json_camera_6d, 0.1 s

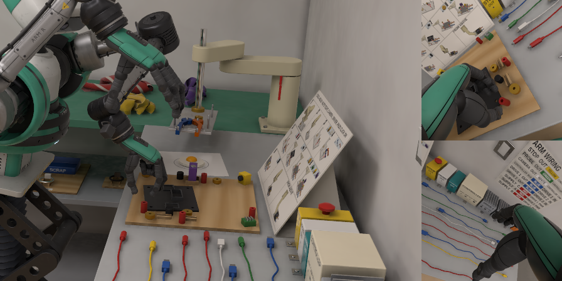R -116 -60 1215, -8 95 31, 99 9 -4, 96, tips 15 -12 123, 21 106 124, 4 106 125, -13 107 122, -28 104 102. L -161 118 1698, -8 95 31, -100 -6 -7, 27, tips 15 -25 124, 24 -68 126, 6 -68 125, -10 -40 66, -22 -40 60. Base. Camera 713, 8 -95 -31
{"right": {"position": [-0.116, -0.060, 1.215], "rotation": [0.067, -0.301, 0.951, 0.995, 0.095, -0.040], "gripper": 0.096, "thumb": [0.015, -0.012, 0.123], "index": [0.021, 0.106, 0.124], "middle": [0.004, 0.106, 0.125], "ring": [-0.013, 0.107, 0.122], "little": [-0.028, 0.104, 0.102]}, "left": {"position": [-0.161, 0.118, 1.698], "rotation": [0.044, 0.310, -0.950, -0.996, -0.062, -0.066], "gripper": 0.027, "thumb": [0.015, -0.025, 0.124], "index": [0.024, -0.068, 0.126], "middle": [0.006, -0.068, 0.125], "ring": [-0.010, -0.040, 0.066], "little": [-0.022, -0.040, 0.060]}, "base": [0.000, 0.000, 0.000]}

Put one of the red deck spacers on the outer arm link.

{"right": {"position": [-0.117, -0.060, 1.215], "rotation": [0.067, -0.301, 0.951, 0.995, 0.094, -0.040], "gripper": 0.096, "thumb": [0.015, -0.012, 0.123], "index": [0.021, 0.106, 0.124], "middle": [0.004, 0.106, 0.125], "ring": [-0.013, 0.107, 0.122], "little": [-0.028, 0.104, 0.102]}, "left": {"position": [-0.161, 0.131, 1.701], "rotation": [0.043, 0.314, -0.949, -0.996, -0.064, -0.067], "gripper": 0.028, "thumb": [0.015, -0.025, 0.124], "index": [0.023, -0.068, 0.126], "middle": [0.006, -0.068, 0.125], "ring": [-0.010, -0.040, 0.066], "little": [-0.022, -0.040, 0.059]}, "base": [0.000, 0.000, 0.000]}
